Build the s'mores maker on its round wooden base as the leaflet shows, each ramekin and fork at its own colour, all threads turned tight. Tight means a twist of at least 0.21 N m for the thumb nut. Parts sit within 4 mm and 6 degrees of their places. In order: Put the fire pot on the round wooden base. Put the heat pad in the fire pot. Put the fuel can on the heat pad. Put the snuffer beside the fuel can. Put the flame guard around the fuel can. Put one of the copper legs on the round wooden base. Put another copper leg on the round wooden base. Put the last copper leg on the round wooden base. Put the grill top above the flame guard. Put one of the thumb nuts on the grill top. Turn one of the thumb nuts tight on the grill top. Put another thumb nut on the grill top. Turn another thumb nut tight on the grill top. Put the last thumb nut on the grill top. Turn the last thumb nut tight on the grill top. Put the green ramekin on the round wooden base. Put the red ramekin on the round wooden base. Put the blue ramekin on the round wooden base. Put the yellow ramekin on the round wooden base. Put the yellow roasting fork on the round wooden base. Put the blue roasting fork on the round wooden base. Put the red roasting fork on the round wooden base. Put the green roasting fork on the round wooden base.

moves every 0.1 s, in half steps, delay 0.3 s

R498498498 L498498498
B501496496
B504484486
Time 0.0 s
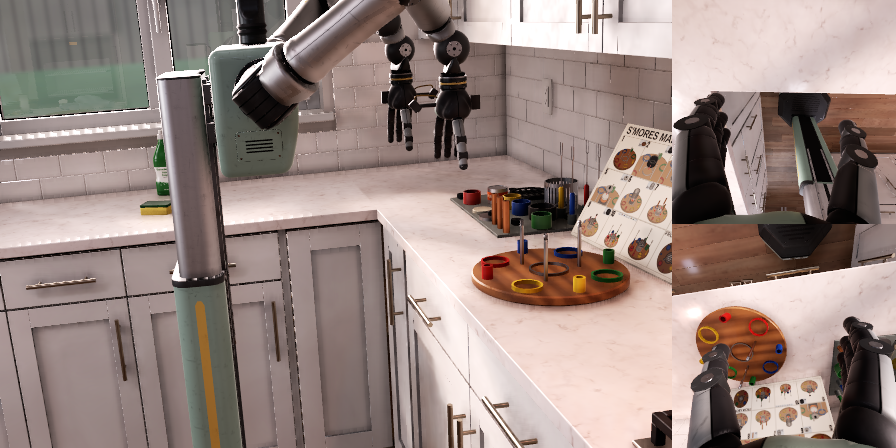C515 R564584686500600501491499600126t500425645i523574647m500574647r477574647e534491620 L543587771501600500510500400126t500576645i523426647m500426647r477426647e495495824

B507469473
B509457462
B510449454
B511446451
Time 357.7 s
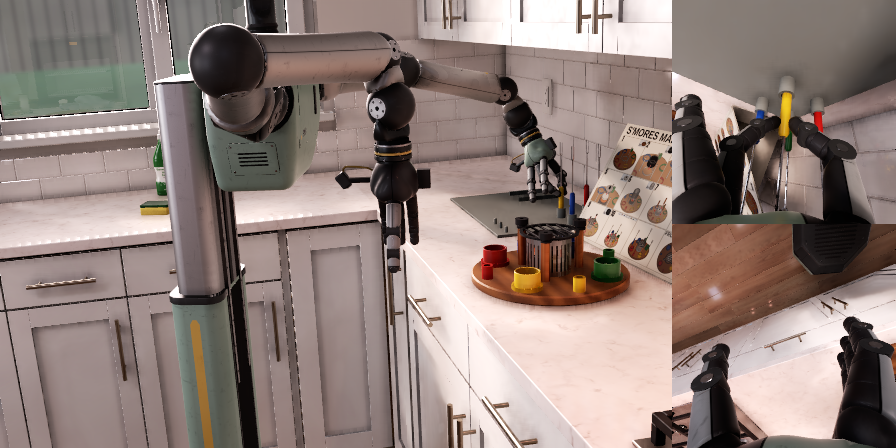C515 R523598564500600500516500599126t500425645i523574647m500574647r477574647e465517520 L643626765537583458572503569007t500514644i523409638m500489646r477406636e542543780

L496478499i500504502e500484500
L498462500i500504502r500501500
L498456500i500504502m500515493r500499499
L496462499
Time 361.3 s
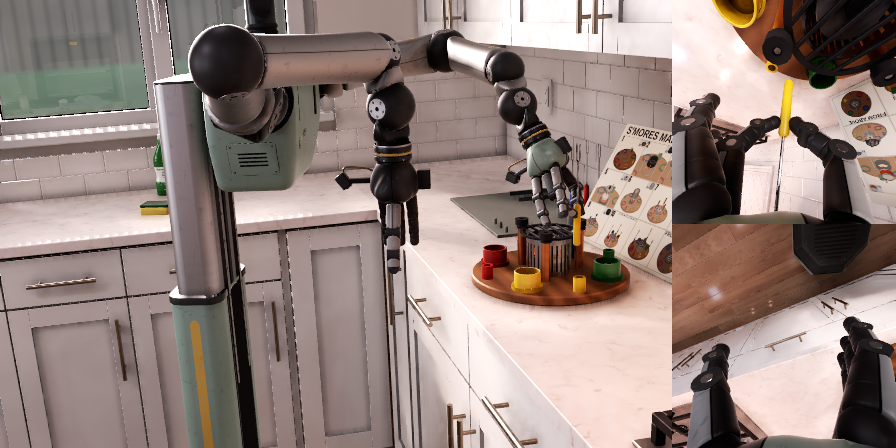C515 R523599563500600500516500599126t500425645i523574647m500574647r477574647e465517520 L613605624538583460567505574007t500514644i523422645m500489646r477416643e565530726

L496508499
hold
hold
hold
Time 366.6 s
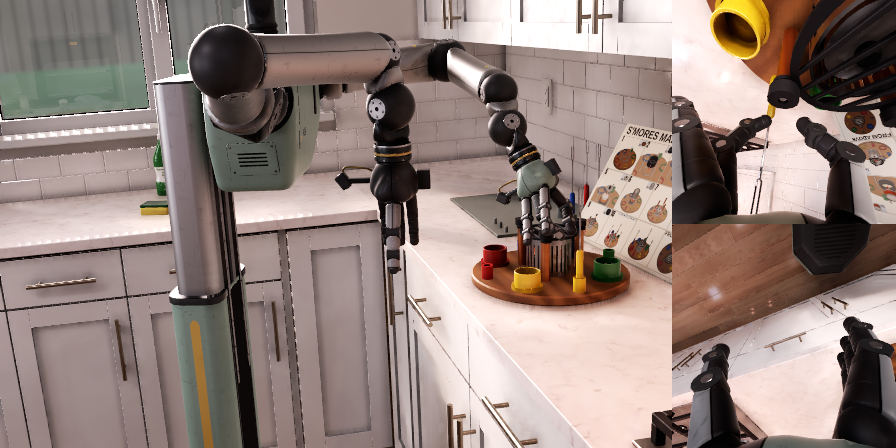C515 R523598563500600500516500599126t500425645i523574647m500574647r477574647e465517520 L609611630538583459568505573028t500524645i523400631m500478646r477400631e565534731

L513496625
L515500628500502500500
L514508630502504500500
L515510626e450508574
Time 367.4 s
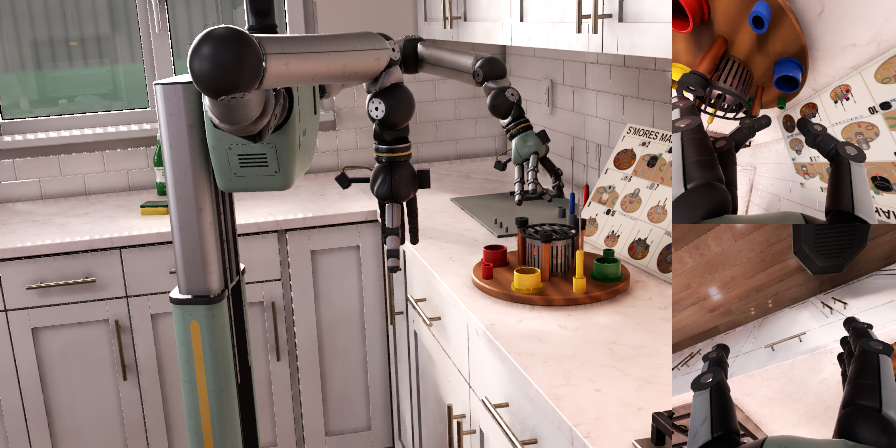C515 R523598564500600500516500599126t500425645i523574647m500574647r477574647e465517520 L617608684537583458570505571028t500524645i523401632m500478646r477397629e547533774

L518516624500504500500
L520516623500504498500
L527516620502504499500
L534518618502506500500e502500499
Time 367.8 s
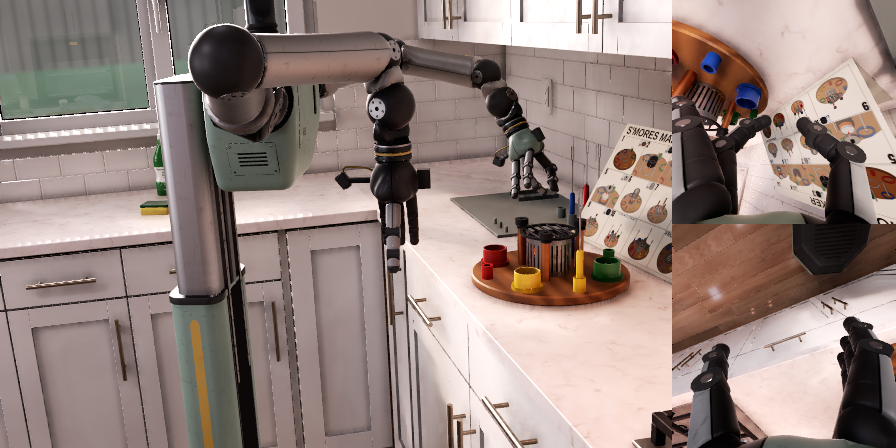C515 R523598564500600500516500599126t500425645i523574647m500574647r477574647e465517520 L621611712536583457572505569029t500524645i523401632m500478646r477397629e536535786

L545518606500506500500e522498485
L557516591500508498500e544502466
L563516559502510499500
L561510522502510499500
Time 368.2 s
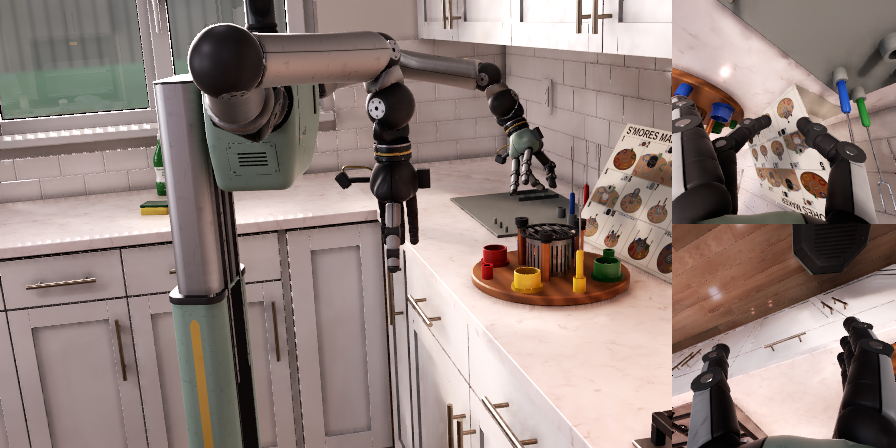C515 R523598564500600500516500599126t500425645i523574647m500574647r477574647e465517520 L628615739534583456575504566029t500524645i523401632m500478646r477397629e531537790

L536504503
hold
hold
hold
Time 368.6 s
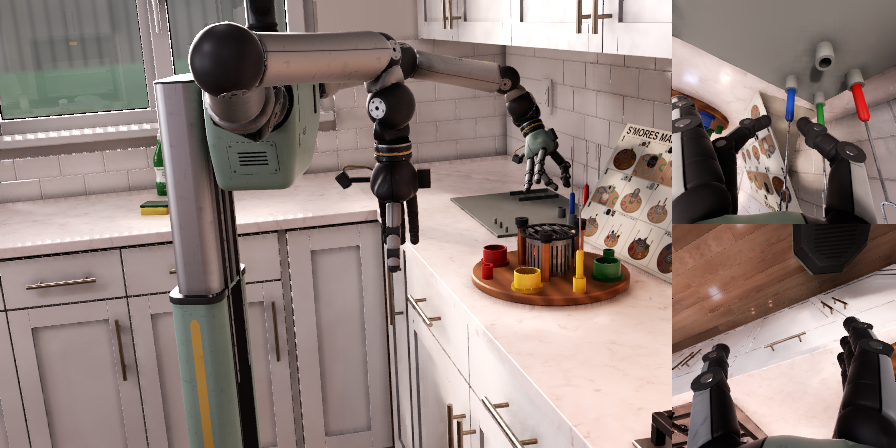C515 R523598564500600500516500599126t500425645i523574647m500574647r477574647e465517520 L641619752531583453580504560029t500524645i523401632m500478646r477397629e543538779

hold
L500500500
L501506496
L502512490
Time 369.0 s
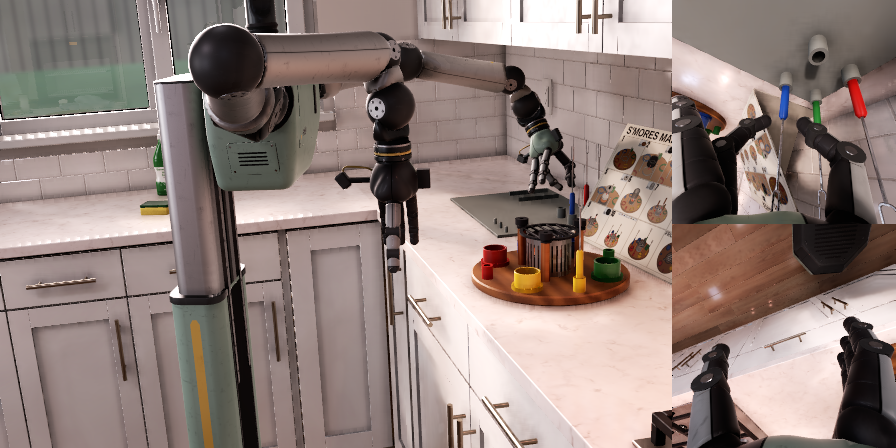C515 R523598564500600500516500599126t500425645i523574647m500574647r477574647e465517520 L642618752532583454580503560029t500524645i523401632m500478646r477397629e544538778

L505518487
L508520485
L506522485
L505518487
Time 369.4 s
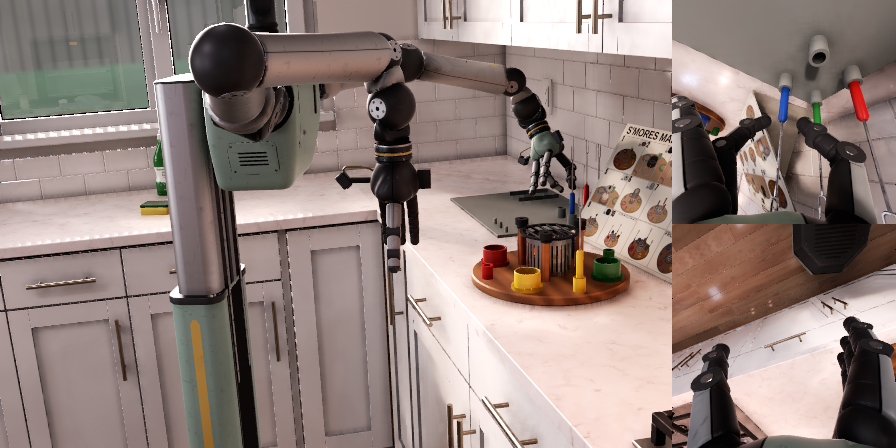C515 R523599564500600500516500599126t500425645i523574647m500574647r477574647e465517520 L643620752531583454580503560029t500524645i523401632m500478646r477397629e545539777

L502512490
L499504496
L498498500
hold
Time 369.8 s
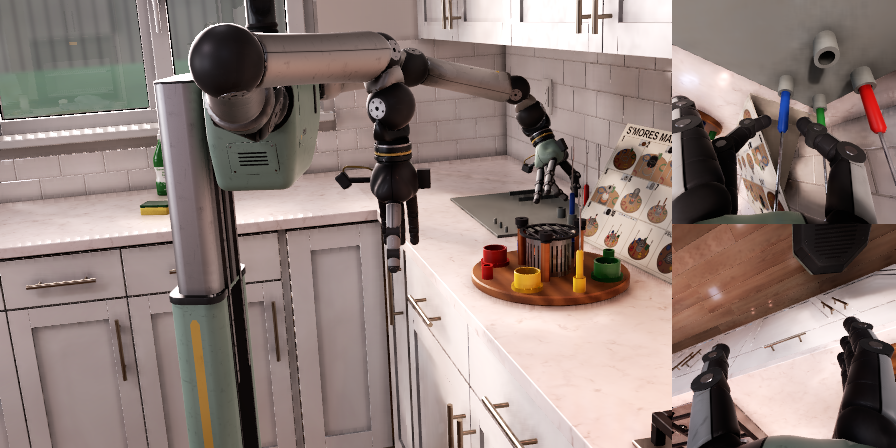C515 R523598564500600500516500599126t500425645i523574647m500574647r477574647e465517520 L645625749531583454580503560029t500524645i523401632m500478646r477397629e548541774

hold
hold
hold
L497498497
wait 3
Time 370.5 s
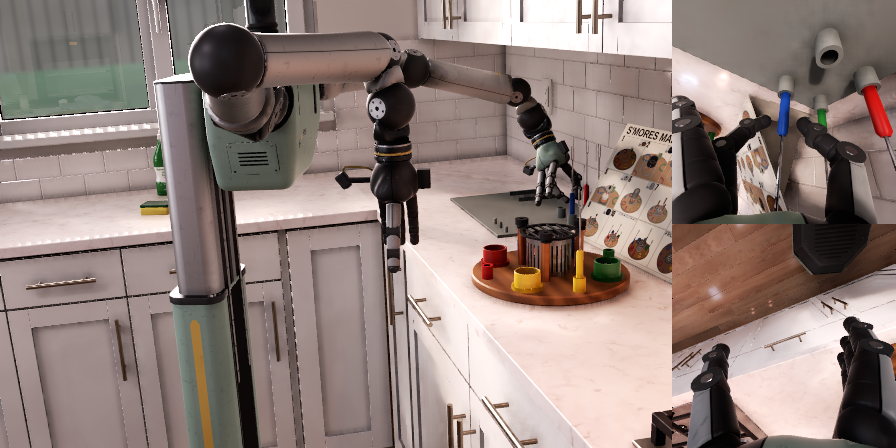C515 R523598564500600500516500599126t500425645i523574647m500574647r477574647e465517520 L646626748532583454580503560029t500524645i523401632m500478646r477397629e548542774

Lt500497500m500503500
Lt500494500m500507500
Lt500491500m500510500
Lt500498500m500504499
Lt500489496i500499499m500516493r500503503
Lt500499500i500496497m500502500r500500501
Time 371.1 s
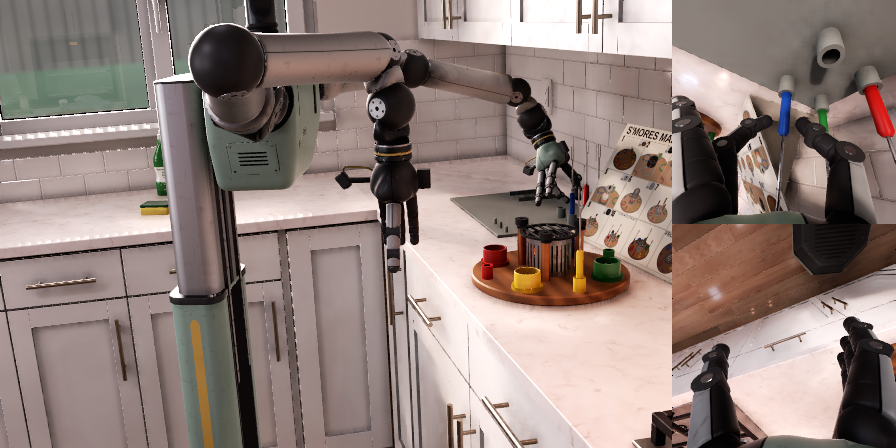C515 R523598564500600500516500599126t500425645i523574647m500574647r477574647e465517520 L646626748532583454580503560024t500522645i523401632m500480646r477397629e548542774

Lm500498502
Lt500492497i500498498m500511496r500502501
Lt500481492i500503502m500528485r500504503
Lt500476488i500506505m500534479r500506505
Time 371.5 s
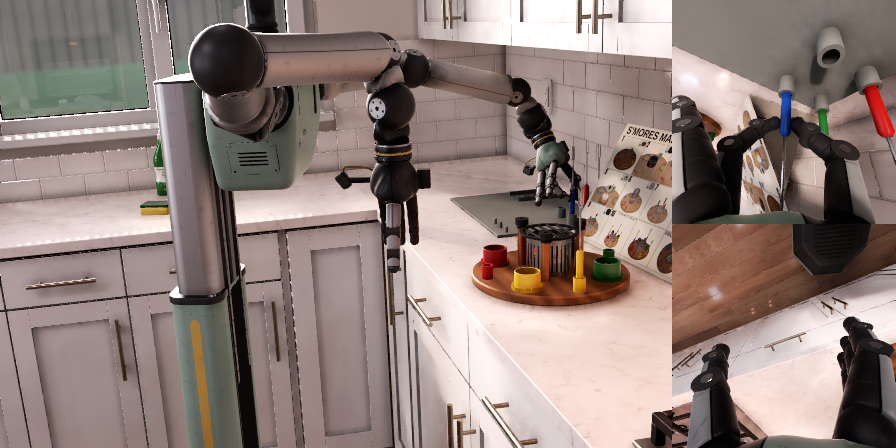C515 R523598564500600500516500599126t500425645i523574647m500574647r477574647e465517520 L646626748532583454580503560009t500516644i523401633m500489644r477398630e548542774

Lt500479490i500506505m500530482r500505504
Li500506505m500529483r500504503
Lt500482491i500507505m500527485r500504502
Lt500483492i500507505m500526486r500503502
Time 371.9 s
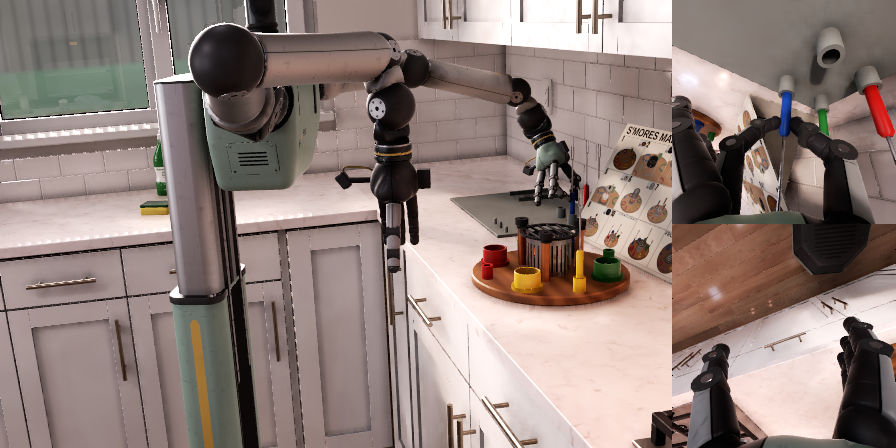C515 R523598564500600500516500599126t500425645i523574647m500574647r477574647e465517520 L646626748532583454580503560006t500514644i523402633m500490645r477405636e548542774

Li500507504m500525487
L498486500t500484493i500506504m500524488r500499499
L498468500t500485493i500505503m500523488
L498458500i500505502
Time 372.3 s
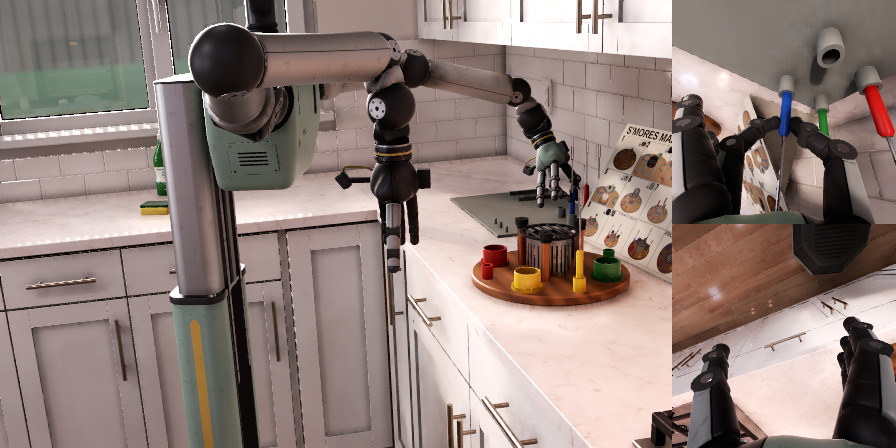C515 R523598564500600500516500599126t500425645i523574647m500574647r477574647e465517520 L646626748532583454580503560006t500514644i523409639m500490645r477412641e548542774

L496458499t500485494i500502501
L496468499i500502501m500522489
Lt500486494i500504502
L498496500500502500500i500503501
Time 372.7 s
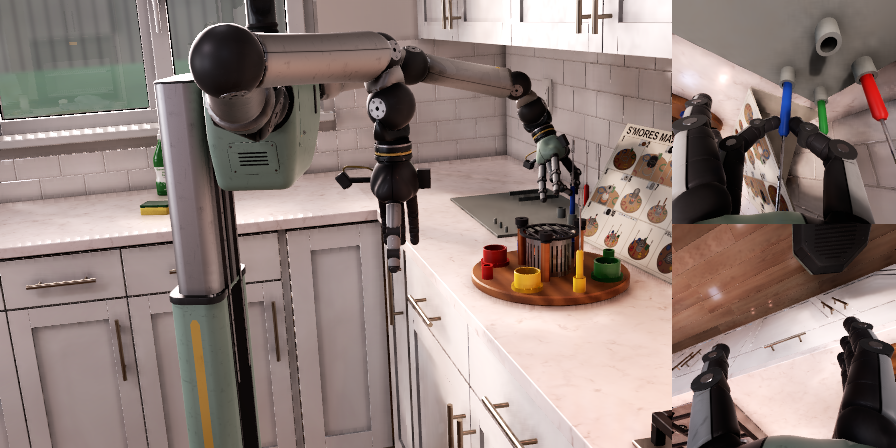C515 R523598564500600500516500599126t500425645i523574647m500574647r477574647e465517520 L646621748532583454580503560007t500514644i523416643m500489645r477416643e547539775

Lm500521490
Lt500487494i500502501
L486496488m500520490
L469494467500498500500
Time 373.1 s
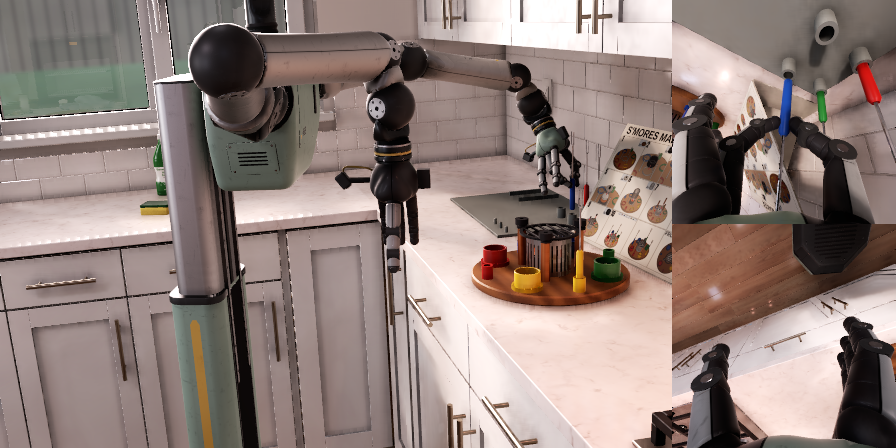C515 R523598564500600500516500599126t500425645i523574647m500574647r477574647e465517520 L646617748532583454580503560007t500514644i523420644m500489645r477416643e547537775

L453490443
L437488422500498500500t500488495m500519491
L428486409498498500500e463494538
L427486407498498500500e470494528
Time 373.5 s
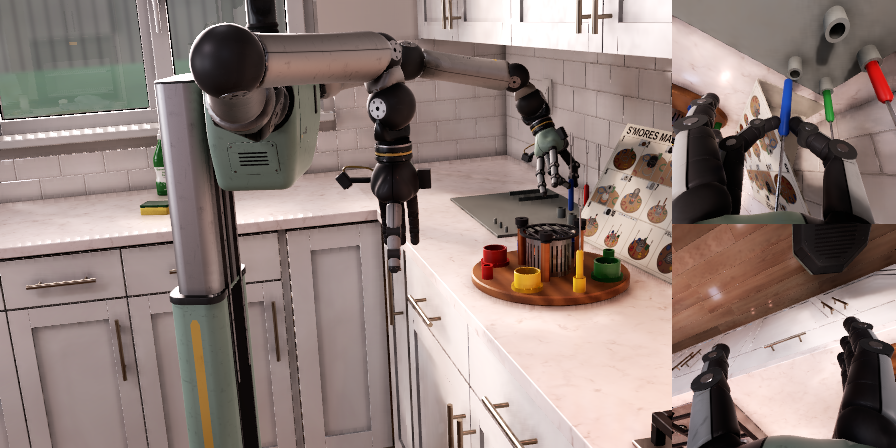C515 R523599564500600500516500599126t500425645i523574647m500574647r477574647e465517520 L643616744532583454580503560007t500514644i523422645m500489645r477416643e544537778

L425488405500498500500e482496514
L427492405500498502500
L430492404500498502500
L426494401500498500500
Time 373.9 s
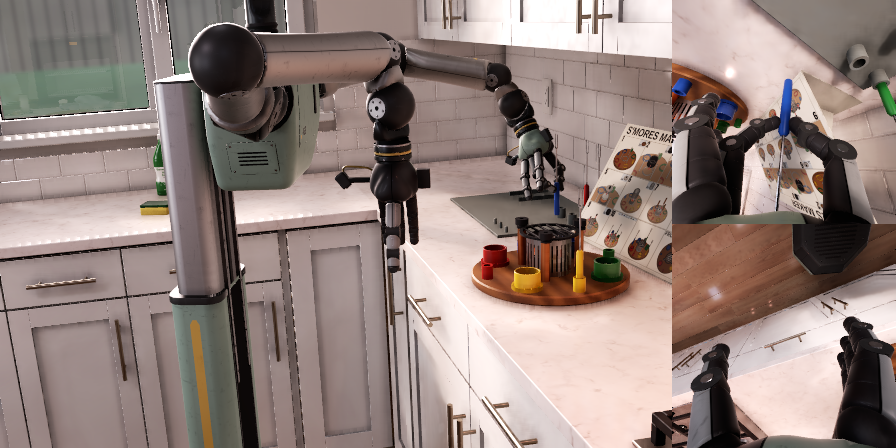C515 R523598564500600500516500599126t500425645i523574647m500574647r477574647e465517520 L628614726533582454579503562007t500514644i523422645m500489645r477416643e536536786

L428496401498498500500
L430500404498498501500e527496474
L438502412500498502500
L452506430500498500500
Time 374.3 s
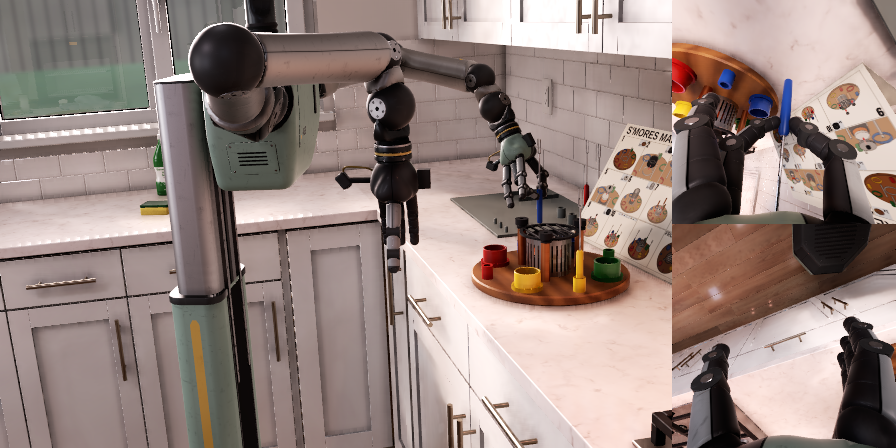C515 R523599564500600500516500599126t500425645i523574647m500574647r477574647e465517520 L613613704534583455577503563007t500514644i523422645m500489646r477416643e535536787

L468508457
L484502481
hold
hold
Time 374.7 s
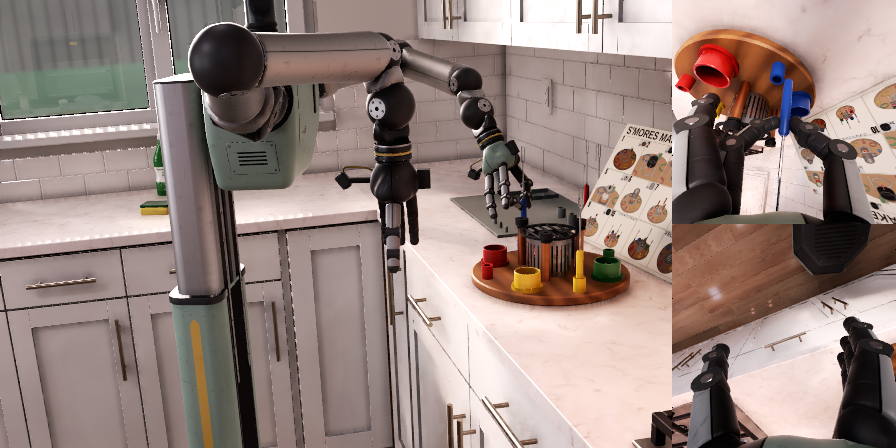C515 R523599563500600500516500599126t500425645i523574647m500574647r477574647e465517520 L600614686534583456576503565007t500514644i523422645m500489646r477416643e541536782

hold
hold
hold
L500500502
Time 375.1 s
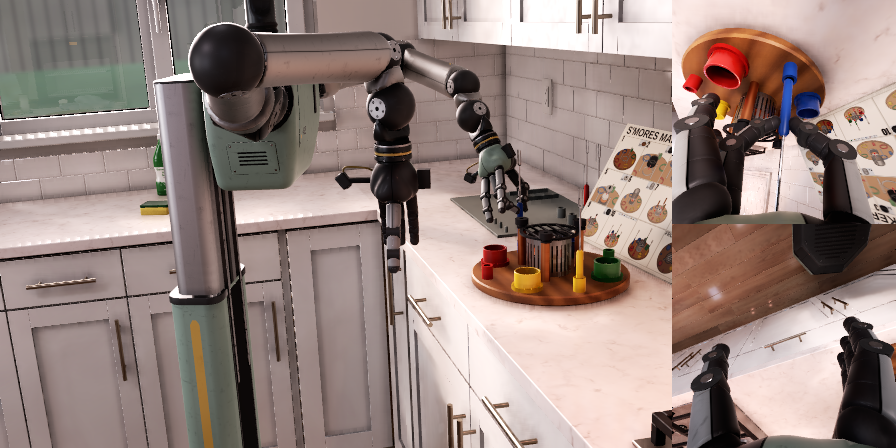C515 R523598564500600500516500599126t500425645i523574647m500574647r477574647e465517520 L598614683534583455576503565007t500514644i523422645m500489646r477416643e542536781

hold
hold
hold
L500502500
L500506500
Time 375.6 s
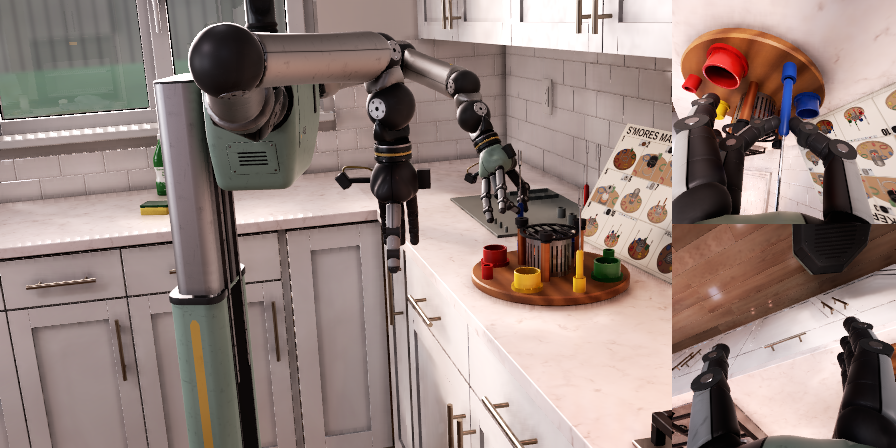C515 R523599564500600500516500599126t500425645i523574647m500574647r477574647e465517520 L599614683534583455576503565007t500514644i523422645m500489646r477416643e542536781

L502506499
L503506497
L500506498
L498506500
L498504501
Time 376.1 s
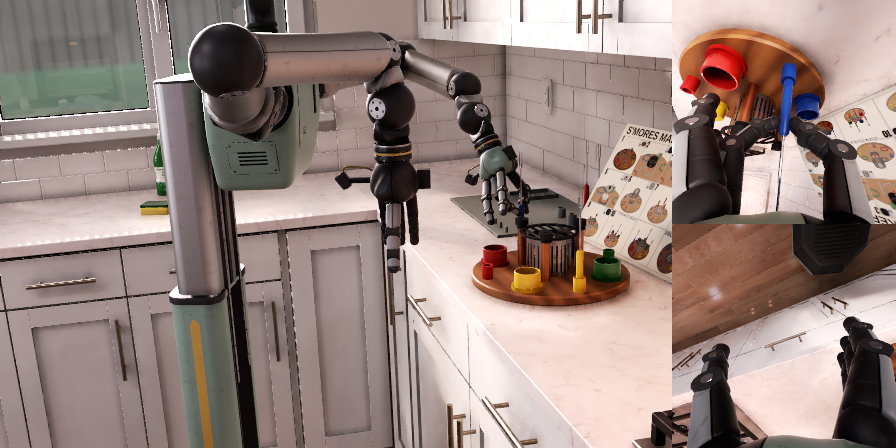C515 R523599564500600500516500599126t500425645i523574647m500574647r477574647e465517520 L599616683534583455576503565007t500514644i523422645m500489646r477416643e542537780

L498504501
hold
hold
hold
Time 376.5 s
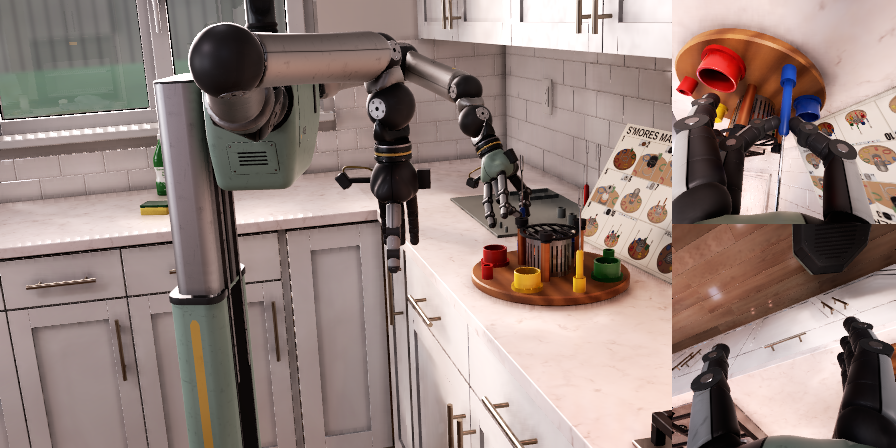C515 R523599564500600500516500599126t500425645i523574647m500574647r477574647e465517520 L599617682534583455576503565007t500514644i523422645m500489646r477416643e543538780

L498508501
L498518501
L498522500
L498518500
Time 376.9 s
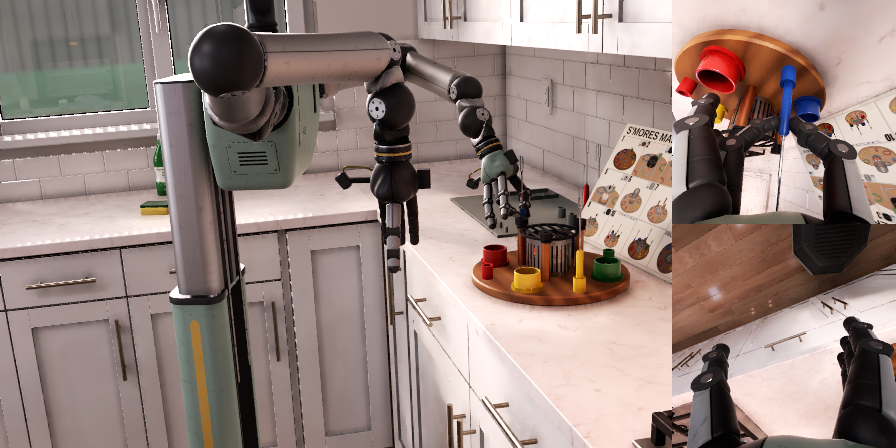C515 R523599564500600500516500599126t500425645i523574647m500574647r477574647e465517520 L599618682534583455576503565007t500514644i523422645m500489646r477416643e543538780

L500510502
hold
L498498501
hold
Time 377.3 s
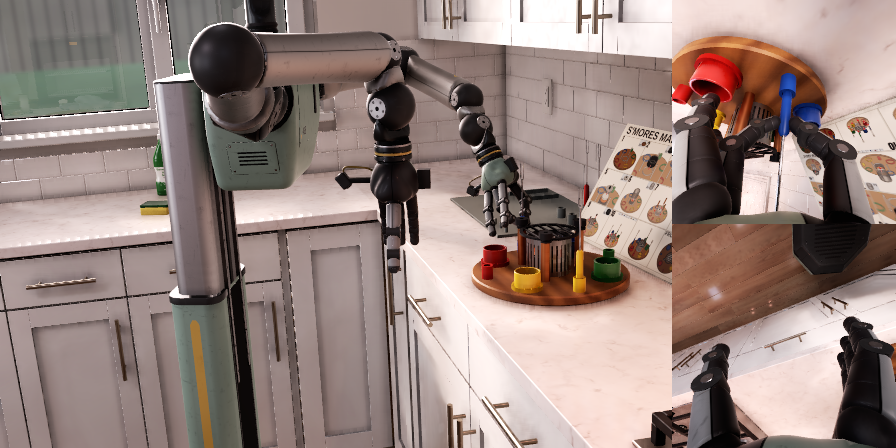C515 R523599564500600500516500599126t500425645i523574647m500574647r477574647e465517520 L600622682534583455576503565007t500514644i523422645m500489646r477416643e543540779

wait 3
Lt500489496m500516493
Lt500496498m500507497r500498499
Lt500501500m500500501r500499500
Lm500499500
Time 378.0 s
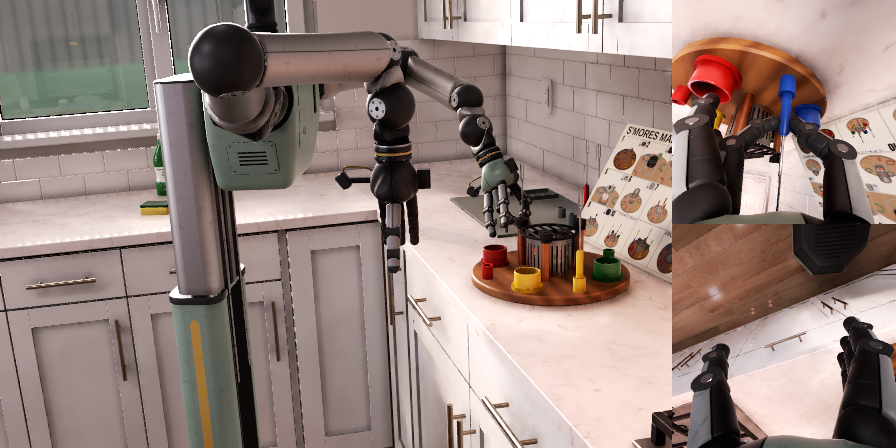C515 R523599564500600500516500599126t500425645i523574647m500574647r477574647e465517520 L600622682534583455576503565007t500514644i523422645m500489646r477416643e543540779

hold
Lt500501500m500500499r500501500
Lt500503500i500496498m500497500r500497498
Lt500504500m500495500r500498499
Li500496498m500496500r500499500
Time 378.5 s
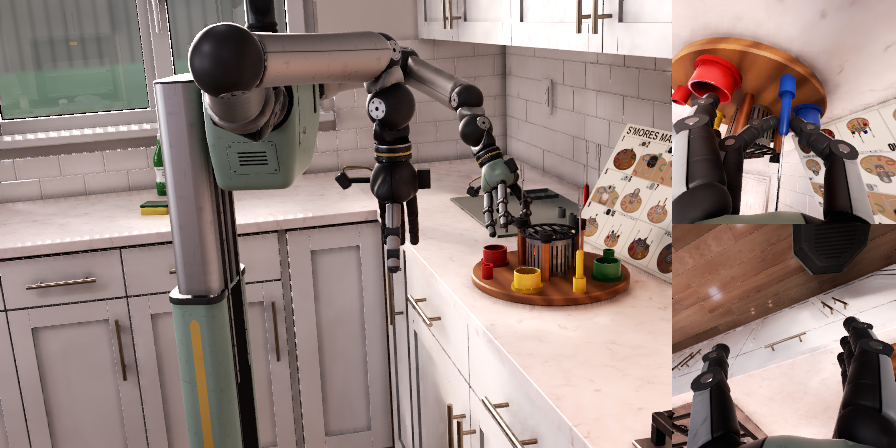C515 R523599564500600500516500599126t500425645i523574647m500574647r477574647e465517520 L600622682534583455576503565011t500516644i523422645m500487646r477416643e543540779

Li500488493m500497500r500491494
Li500486492r500489492
Li500487491r500491493
Li500489492
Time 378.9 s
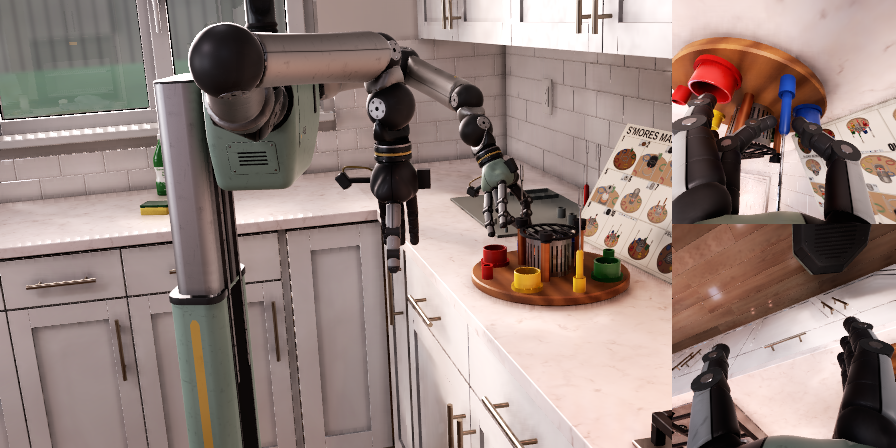C515 R523599564500600500516500599126t500425645i523574647m500574647r477574647e465517520 L600622682534583455576503565018t500519644i523419644m500483646r477414642e543540779

Lt500501501i500492493r500496497
Li500494495r500494496
Lm500499500
Li500496496r500496497
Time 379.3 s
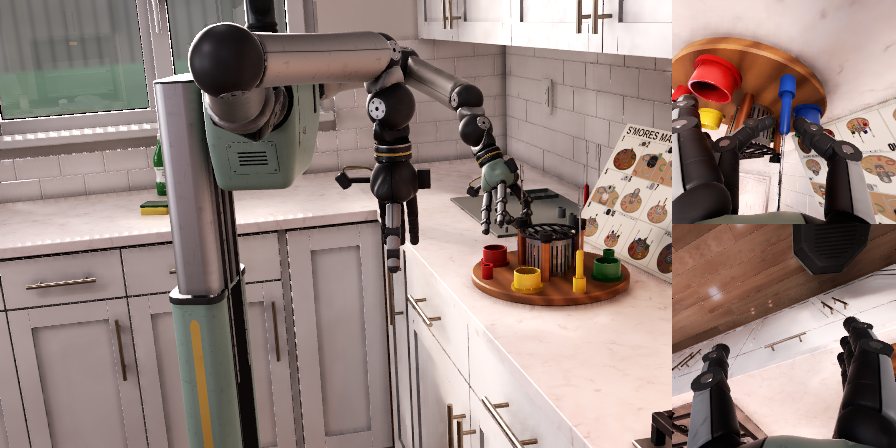C515 R523599564500600500516500599126t500425645i523574647m500574647r477574647e465517520 L600622682534583455576503565020t500520644i523404634m500482646r477407637e543540779

L494498507t500502500i500497497m500497501r500496497
L480496528500498500500t500503500i500497497m500496501r500496496
L475496556500496500500m500497500r500496496
L495494585500494500500e449494547
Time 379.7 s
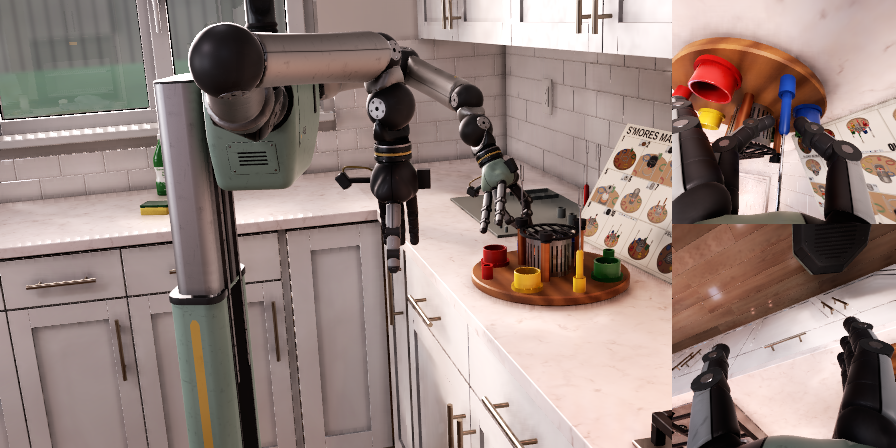C515 R523599564500600500516500599126t500425645i523574647m500574647r477574647e465517520 L600622682534583455576503565021t500521645i523400631m500481646r477403634e543540779

L521492602500492500500e447492544
L547492607500488500500
L561494608500488500500
L566494606500488500500
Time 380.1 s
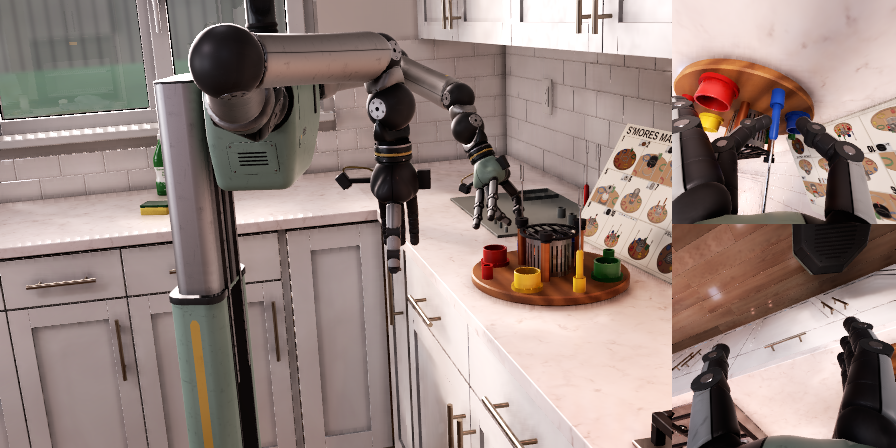C515 R523599563500600500516500599126t500425645i523574647m500574647r477574647e465517520 L597622694535583457574503567027t500523645i523400631m500478647r477402633e535540787

L570494605500488500500
L573494603500488498500
Re502498500 L572494599500488498500e510492492
L576494600502488499500
